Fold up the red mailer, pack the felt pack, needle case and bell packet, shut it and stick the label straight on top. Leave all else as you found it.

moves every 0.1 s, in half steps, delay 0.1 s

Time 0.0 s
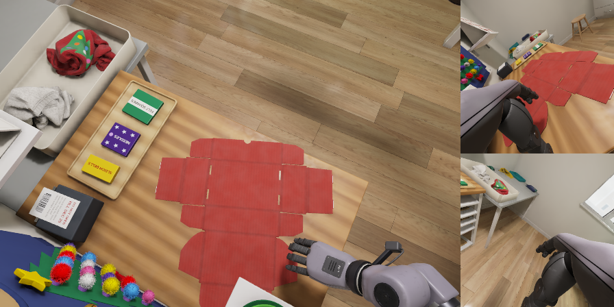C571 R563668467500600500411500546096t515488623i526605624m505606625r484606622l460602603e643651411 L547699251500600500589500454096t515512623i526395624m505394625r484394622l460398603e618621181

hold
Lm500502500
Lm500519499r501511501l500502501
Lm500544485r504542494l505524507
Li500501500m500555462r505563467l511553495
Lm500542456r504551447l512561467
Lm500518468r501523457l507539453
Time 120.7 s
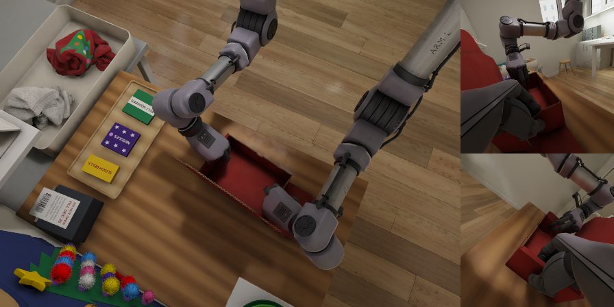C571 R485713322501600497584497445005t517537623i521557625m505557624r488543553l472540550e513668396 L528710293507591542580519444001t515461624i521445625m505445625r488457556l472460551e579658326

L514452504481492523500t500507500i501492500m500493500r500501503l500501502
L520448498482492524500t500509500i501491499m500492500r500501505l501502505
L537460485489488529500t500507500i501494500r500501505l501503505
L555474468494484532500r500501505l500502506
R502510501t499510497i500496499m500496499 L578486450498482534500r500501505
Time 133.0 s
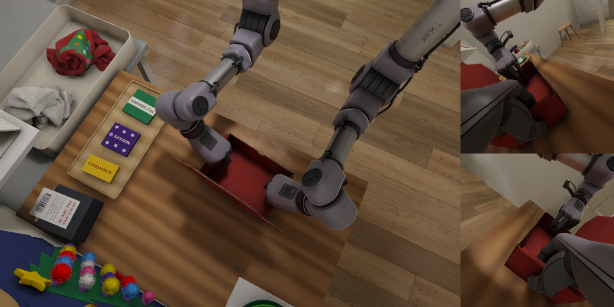C571 R486714321499600496583498444008t516533625i521556624m505556624r488542552l472540551e515667395 L528713292494600499581504441007t516464624i521443625m505443624r488457555l472460552e582666348

R505510519502506485500t499492499i501513501m500513501r500498513l500499506 L505502508510498504500t500500499
R505500519502506485500t499491500i501511501m500511501l500499505 L507498507510498504500t501500500i500498500m500499500
R504490517501504487500r500499511l500499504 L506490506510498504500t501500500m500498500
R503470511498504487500r500500508 L505472503508498505500t500502500i500496500m500496500r500500499
R500448504496502488500r500500505 L503452499507498507500t500507500i501493500m500493500r500501502l500501502
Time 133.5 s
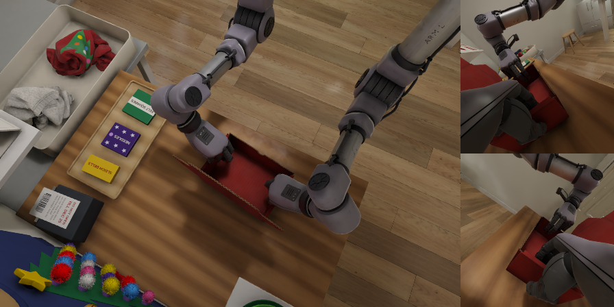C571 R486711324508599494581490442031t515524624i523570626m505570625r489540566l473538559e511669400 L529711294492599507582511443012t516467624i522440625m505440625r488457556l472460552e584667346

R496434500495502490500r500499500 L501434494506498509500t500510500i501489500m500489500r500501505l500501504
R494432501495504492500r500500498 L503428495506496509500t500510500i501490500m500490500r500501505l500502505
R492438514498512496500 L517436496504486505500r500501505l500501505
R485448531500524500500 L534448498501476498500t499501500i500499500m500499501r500501505l500501504
R473456554502530501500r500500499 L560456495499470497500t499498500i500502500m500502500
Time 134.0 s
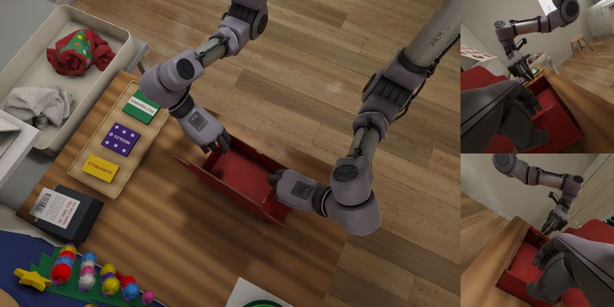C571 R485694326513599489576483437032t514523624i523570626m505570625r489540567l473538560e507669403 L531694293486598510585517450037t515479624i523428625m505428625r488459562l473462557e589667343

R465462572503530502500 L580462493499470497500m500502500r500501503
R465472572503524502500 L580470493499476497500t500498500r500501502
R467482564502520501500 L571480495499482497500
R470486556500516500500 L563488494501484498500
R473488551500514500500 L558490494501486498500
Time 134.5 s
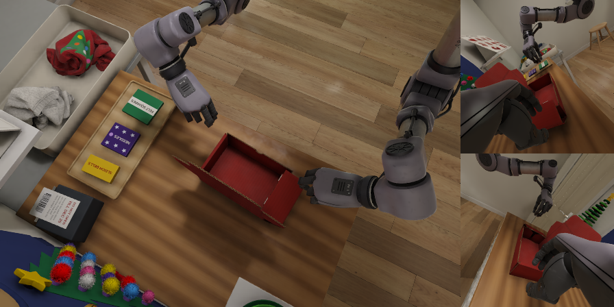C571 R477686342509599489560486421032t514523624i523570626m505570625r489540566l473538560e497669427 L549686291487599506594514469032t515477624i523430625m505430625r489460566l473463559e612669343

R484492533 L538494495500492500500
R494498513 L515498498
hold
hold
hold
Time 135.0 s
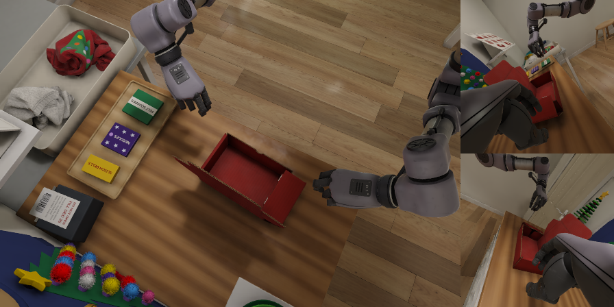C571 R474685348508599488556486418032t514523624i523570626m505570625r489540566l473538560e488665440 L556685290486599505595514474032t515476624i523430625m505430625r489460566l473463559e627666341

hold
B500496500
B499485500
B499474499
R493500503502500501500 B499470499
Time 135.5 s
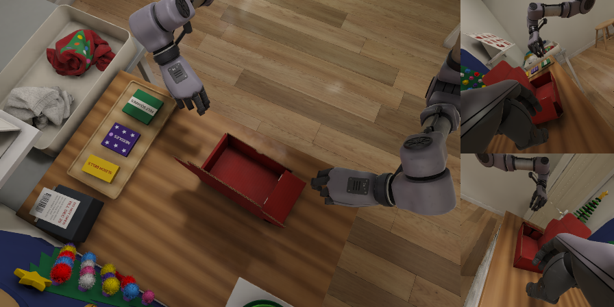C571 R472685350508599488556485419032t514523624i523570626m505570625r489540566l473538560e487665442 L553685291487599505595514474032t515476624i523430625m505430625r489460566l473463559e625666342

B500480499
hold
hold
hold
hold
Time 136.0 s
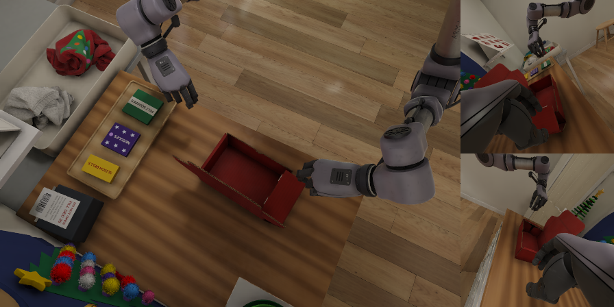C571 R466685354508599489556486418032t514523624i523570626m505570625r489540566l473538560e480665446 L547685295487599505595514474032t515476624i523430625m505430625r489460566l473463559e618666347

hold
hold
R475516468508498495500 L482518529503494514500
R450530433515496491500 L464536558509490527500
R441536414519496488500 L460544569512488533500
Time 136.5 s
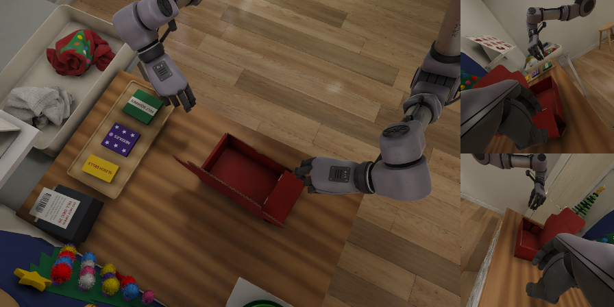C571 R462687350511599492556488418032t515523624i523570626m505570625r489540566l473538560e480666442 L544687299481598507595520476032t515476624i523430625m505430625r489460566l473463559e618667349

R448538413520496487500 L464542565509488534500
R453546412520496487500 L473548566506488536500
R458548413517496484500 L477548563499488535500
R464548414513496482500 L486544557494490532500
R471548421509496482500 L492540551490492527500
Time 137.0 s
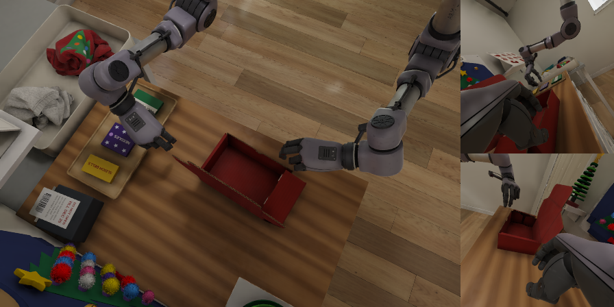C571 R450698328525596509558493419032t515523624i523570626m505570625r489540566l473538560e473663406 L535698316452587508586549487032t515476624i523430625m505430625r489460566l473463559e622667372

R482546427507496481500 L488540546489494526500
R497538440503496483500 L475538541489494526500
R519530446500496486500 L458536537490494524500
R550524446496494488500 L437532536496496518500
R567518450495494490500 L431524532500498512500
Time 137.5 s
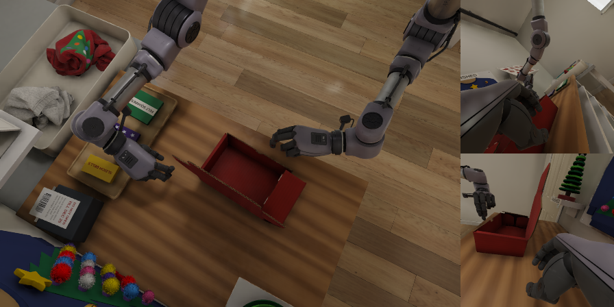C571 R450708312540591514560486421032t515523624i523570626m505570625r489540566l473538560e465647381 L528708327433574497574566487032t515476624i523430625m505430625r489460566l473463559e621666387

R568510455494496494500 L434516523501500510500
R561506462496498495500 L443510516500500507500
R559506469496498495500 L450508516500500504500
R547504473 L456506515500498504500
R526502485498500499500 L477504507
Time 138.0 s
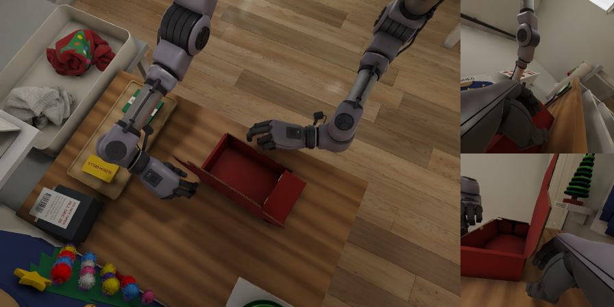C571 R466710301545589512562479424032t515523624i523570626m505570625r489540566l473538560e471643371 L512711333428569497569571488032t515476624i523430625m505430625r489460566l473463559e603667393

L494502501
hold
hold
hold
R504500505 L499500494
R508500510 L497500489
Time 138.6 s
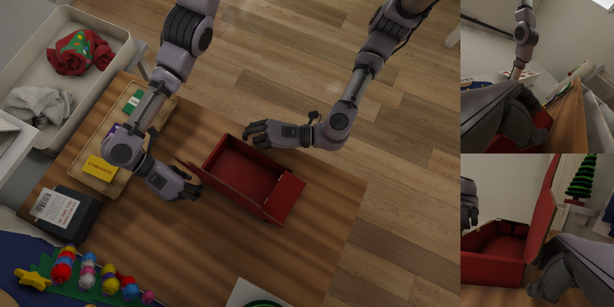C571 R468710300545589512562479424032t515523624i523570626m505570625r489540566l473538560e473643370 L510711333427569496569572488032t515476624i523430625m505430625r489460566l473463559e600667394

R510500514 L497500489
R510500511 L496500491
R508500510 L496500491
R505500508 L496500491
R505500508 L497500493
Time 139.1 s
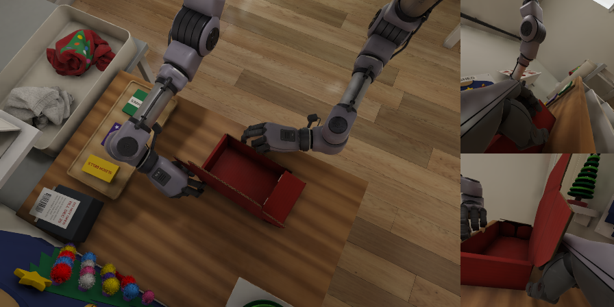C571 R471710302545589511562479424032t515523624i523570626m505570625r489540566l473538560e476648375 L509711331427569496569572488032t515476624i523430625m505430625r489460566l473463559e599667391

L496500495
R502500504 Lm500500501
Lm500500501
hold
Ri500499499 Lm500500501
R502502501
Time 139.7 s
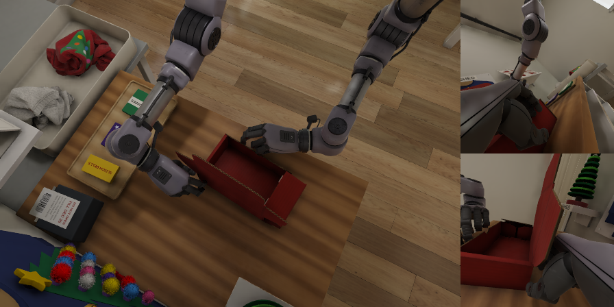C571 R471710303545589511562479424032t515523624i523570626m505570625r489540566l473538560e477650376 L509711330427569496568572488031t515476624i523430625m505431625r489460566l473463559e599668390

R501502498 L503500499500502500500
R499500494500502500500 L508500503
R496500488 L510500506m500499500
R494500487i500500501 L509500512
R491500485 L508500514
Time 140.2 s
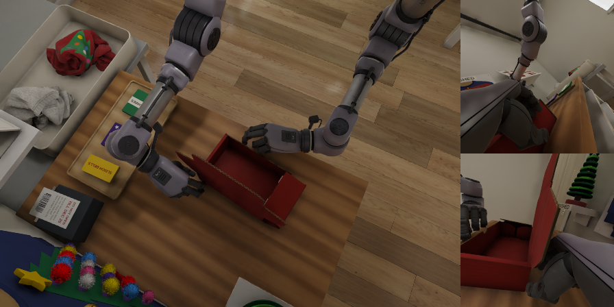C571 R471710302545589511561479424032t515523624i523569625m505570625r489540566l473538560e476649375 L510711330427569497568572487031t515476624i523430625m505430626r489460566l473463559e600668390

R488498485 L509500515
R492500490
hold
hold
hold
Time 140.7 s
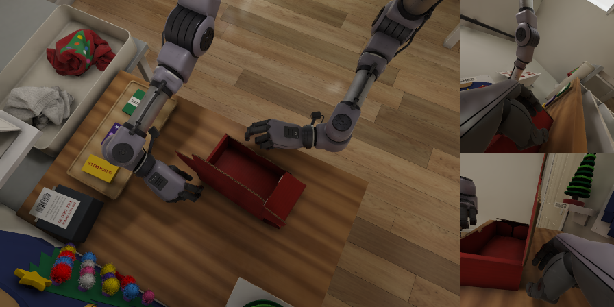C571 R469710299545589511561479424032t515523624i522570626m505570625r489540566l473538560e473644371 L512711333427569497568572487032t515476624i523430625m505430626r489460566l473463559e602667393

R480498513 L505480492508502503500t500502500i500498500m500498499
R457496523501500503500 L512458481516502505500t500506500i500495500m500495499
R445496527502502504500 L513446475519502507500t500509500i501491500m500491500
R447496528502502504500 L516446475521502508500t500508500i501492500m500492500
R442492537504502505500 L527450467524504510500
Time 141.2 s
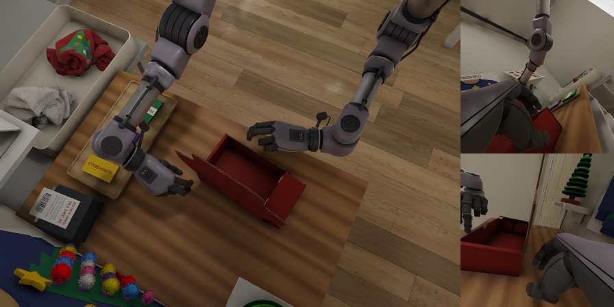C571 R461709304543589512561480423032t515523624i522570626m505570625r489540566l473538560e470644373 L514703330425566505566575494045t515483624i523423625m505423625r489460566l473463559e605668390

R437488545505502508500 L541458457526504511500
R444480552500500512500 L561474451517508506500
R466474554495498511500 L573492451504510500500
R490474555492496509500 L573504458498508496500
R504476550491494506500 L560506464498506496500
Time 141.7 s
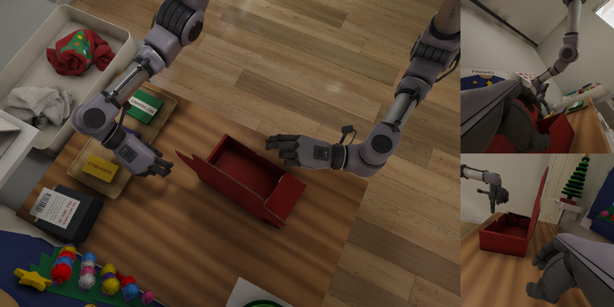C571 R448705316536593511562485423032t515523624i522569626m505570625r489540566l473538560e466651385 L528696319423561519563578501051t515486624i523420625m505420625r489460566l473463559e623667372

R508476547491494506500 L552506469497506498500
R515476547490494508500 L556506467497506498500
R542474550485490509500 L569510461498508496500
R570470558482488510500 L580512451496512495500
R592474545480486509500 L570514447494512494500
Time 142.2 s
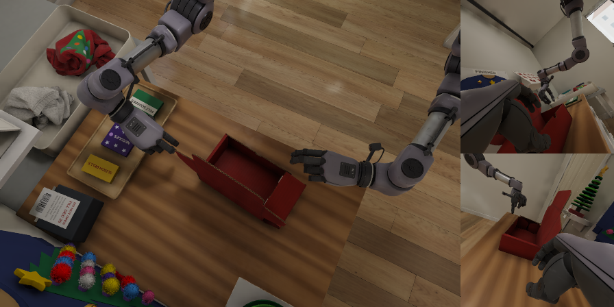C571 R454698329527596503568483429032t515523624i522569626m505570625r489540566l473538560e471661403 L544697309426564522565576495051t515486624i523420625m505420625r489460566l473463559e638661357

R599480526479486511500 L549516443492512495500
R599492493481486507500 L523522429490512494500
R590502469485488505500 L503526415490510494500
R566508461491492504500 L488524417492508495500
R545510469493494503500 L482522430492506495500
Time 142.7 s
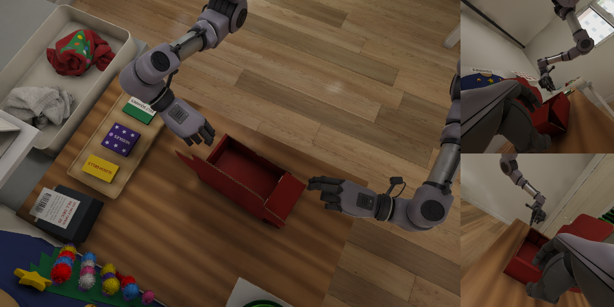C571 R477695329519598489577478440032t515523624i522569626m505570625r489540566l473538560e493669409 L552703291432569524567572482051t515486624i523420625m505420625r489460566l473463559e635658341

R535512477496494502500 L479522442493506496500
R530512478496494502500 L482520446493506496500
R521520485 L488512462
R508528495498500499500
R501536503
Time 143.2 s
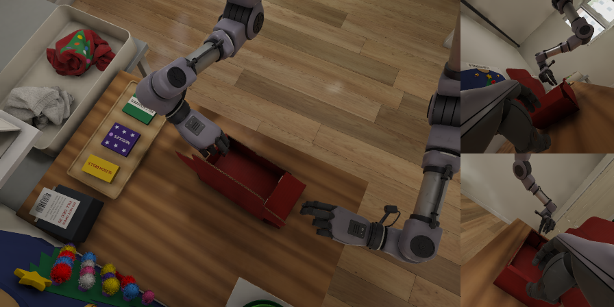C571 R485699323518598487580478444032t515523624i522569626m505570625r489540566l473538560e504667402 L548707278434572523567570476051t515486624i523420625m505420625r489460566l473463559e619658327

R499540502
R498544499
R500546500
R499530502
hold
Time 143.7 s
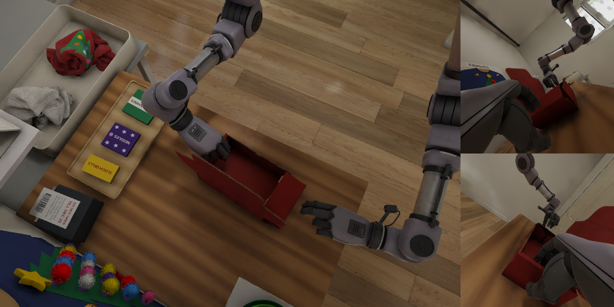C571 R485710323519597487580477444032t515523624i522569626m505570625r489540566l473538560e503668403 L548707278435572523568569476051t515486624i523420625m505420625r489460566l473463559e619658327

R500500500
hold
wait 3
R501498498
hold
hold
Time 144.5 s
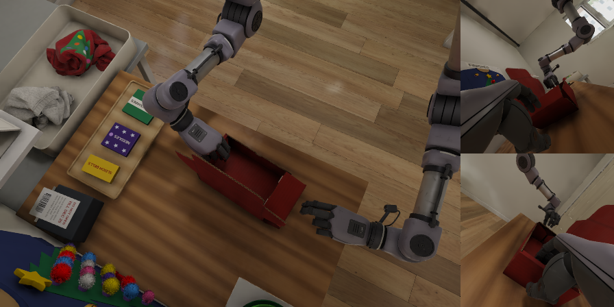C571 R485710323519597487580477444032t515523624i522569626m505570625r489540566l473538560e503668404 L548707278435572523568569476051t515486624i523420625m505420625r489460566l473463559e619658327

hold
Rt500503500i500495500m500497500
Rt500505500i499494500m500495500
Ri499494500m500495500
Rt500504500i499493500m500495500
Rt500504500i499494500m500495500
Rt500504500i499493499m500495500
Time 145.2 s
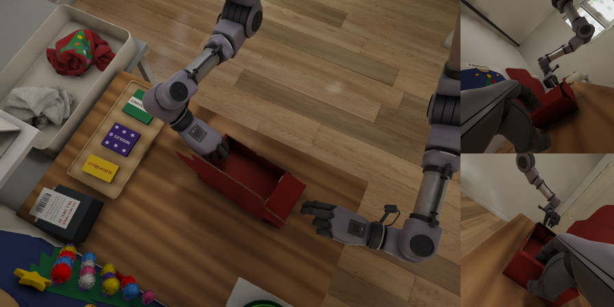C571 R485710323519597487580477444021t515528624i522562626m505564625r489540566l473538560e503668403 L548707278435572523568569476051t515486624i523420625m505420625r489460566l473463559e619658327

Rt500504500i499493499m500495500
Rt500504500i499494500m500495500
Rt500504500i500495500m500495500
Rt500499500i500501500m500495500
Ri500501499m500495500
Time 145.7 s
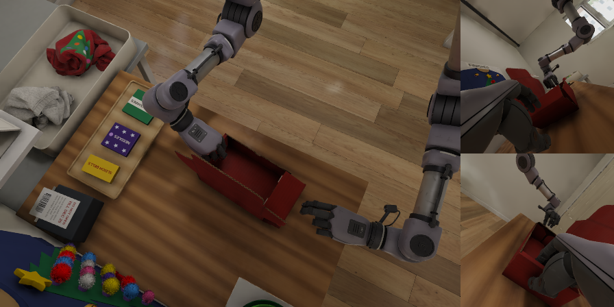C571 R485710323519597487580477444008t515532625i521555626m505557625r489540566l473538560e503668404 L548707278435572523568569476051t515486624i523420625m505420625r489460566l473463559e619658327

Rt501504499i500496499m500499499
Rt501510497i499493498m500498498r500500499l500500499
Rt501514497i499492498m500497498r500500497l500500497
Rm500496498
Rt501511497r500500497
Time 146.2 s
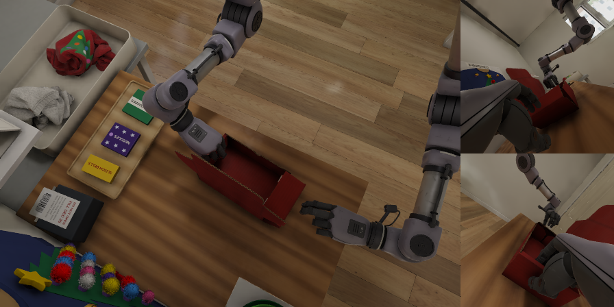C571 R485710323519597487580477444006t514533624i521554626m505555625r489540565l473538559e503668404 L548707278435572523568569476051t515486624i523420625m505420625r489460566l473463559e619658327

Rr500500497l500500498
Ri499492497l500500498
Rr500500497l500500498
Rr500501497l500500498
R500502500
R500506500r500501497l500501498
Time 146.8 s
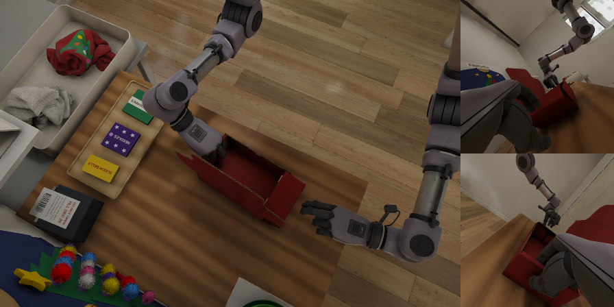C571 R485710323519597487580477444006t514534624i521554626m505555625r488541559l473538554e503668404 L548707278435572523568569476051t515486624i523420625m505420625r489460566l473463559e619658327

R500510500
R500516500
R500518500r500501499l500501498
R502516501
R502512501
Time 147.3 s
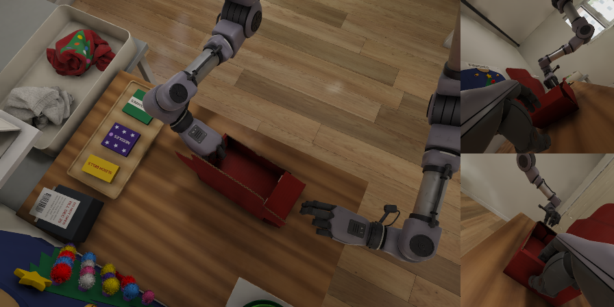C571 R485712323518597487580477444005t515535624i521554626m505555625r488542556l473539552e503668404 L548707278435572523568569476051t515486624i523420625m505420625r489460566l473463559e619658327

hold
hold
L488502509502504501500
L473506521502508504500
L463506526501510506500
L460502530502512504500
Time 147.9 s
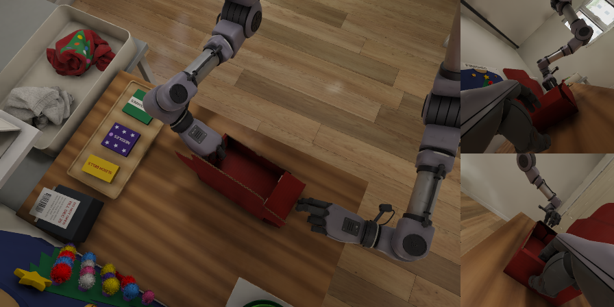C571 R485712323518597487580477444005t515535624i521554626m505555625r488542556l472539551e503668404 L544708281434571526566571474051t515486624i523420625m505420625r489460566l473463559e617659328

L455494531501516503500
L452488536500520500500
L458486530500516500500
L467486522500510500500
L475486517500508500500
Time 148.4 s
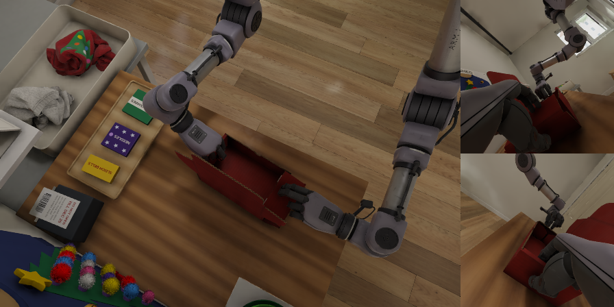C571 R485712323518597487580477444005t515535624i521554626m505555625r488542556l472539551e503668404 L533706289437569535561572466051t515486624i523420625m505420625r489460566l473463559e607662329

L479488515500508500500
L480490513499506497500
L479494515498504496500
L481496516498504496500t501500500
L482498514498504496500
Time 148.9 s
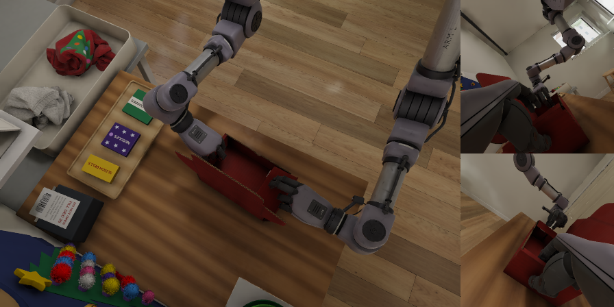C571 R485712323518597487580477444005t515535624i521554626m505555625r488542556l472539551e503668404 L528704293441571538560570462052t515487624i523420625m505420625r489460566l473463559e603663332

Rt501509498i499491497r500501500l500501500
L495500504500502500500
Lt501498500
hold
L499500502499500497500t500499500i500501500m500501500
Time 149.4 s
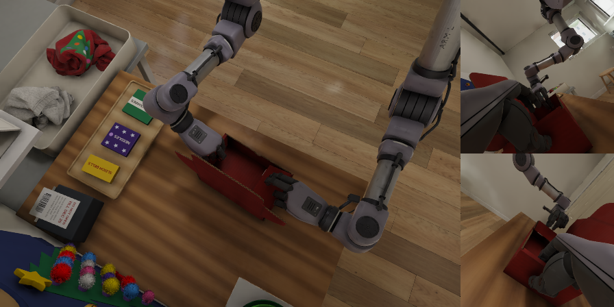C571 R485712323518597487580477444005t514534624i521554626m505555625r488543556l472540551e503668404 L526703295442572538560569460053t515488624i523420625m505420625r489460566l473463559e601664333

L499502502495500490500i500505500m500505500
L498504503488500481500
L497506505484500476500i500505500m500504500
L495508504484500473500i500504500m500504500
L496510502484500473500i500504500m500504500
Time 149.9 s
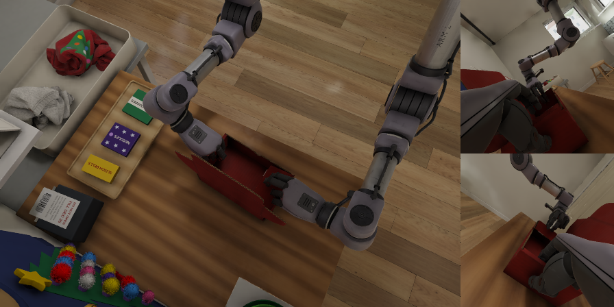C571 R485712323518597487580477444005t514534624i521554626m505555625r488543556l472540551e503668404 L526705295453582531569557454048t515488624i523425625m505425625r489460566l473463559e600665336

L497510501483500475500i500504500m500504500
L499512502483500475500i500504500m500504500
L499512502484500476500i500504500m500504500
L502512501486500477500i500504500m500500501
L504516500486500477500t500491500i500502500m500503500r500500499
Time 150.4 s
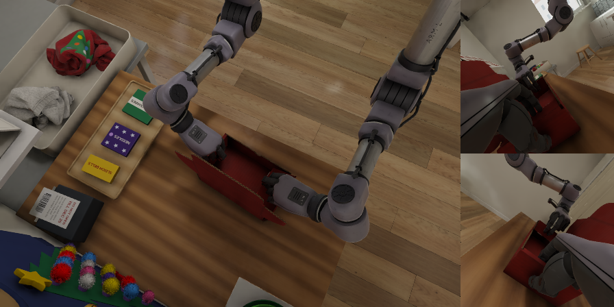C571 R485712323518597487580477444005t514534624i521554626m505555625r488543556l472540551e503668404 L526707295472594518578533448043t515487624i522431625m505429625r489460566l473463559e593667341

L506520499487500475500m500503499r500500498l500499499
L508524498487500475500t500493499l500499498
L511526497487500475500r500499498
L510520499486500477500
Lt500497500i499506499m500506500
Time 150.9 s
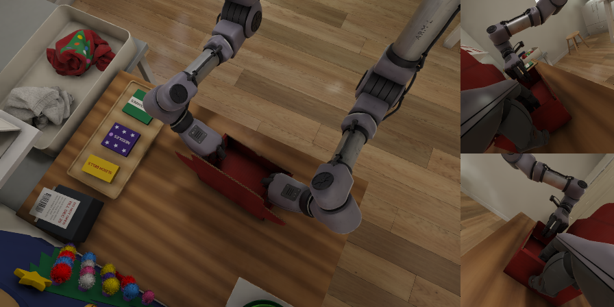C571 R485712323518597487580477444005t514534624i521554626m505555625r488543556l472540551e503668404 L527711294490599507583512445034t515479624i523430625m505430624r489459564l473462557e585667346

L503502499497502493500m500505500
Lt500497500i500505499
L503502499502500501500t500497500i500505499m500505499
L504502498509498512500t500496499i500505499m500505499l500500499
L507502497516498524500t500495499i500506499m500505499r500500499
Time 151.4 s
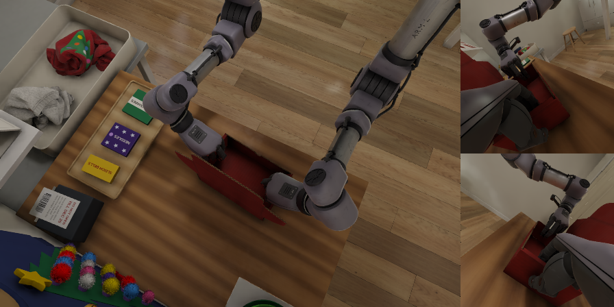C571 R484712323518597487580477444005t514534624i521554626m505555625r488543556l472540551e503668404 L527711294493600505583508444026t515475624i522434625m505434625r489459563l473462557e582667347

L508502495520500532500t500494499i500506499m500506499l500500499
L509502496521500534500t500494499i499506499r500500499l500500499
L510504495523498535500t501494499i499506499m500506498r500500499
L510506495524498534500t501493499i499507499m500506498
L510506495524500534500t501493499i499507499m500507498r500500499l500500499
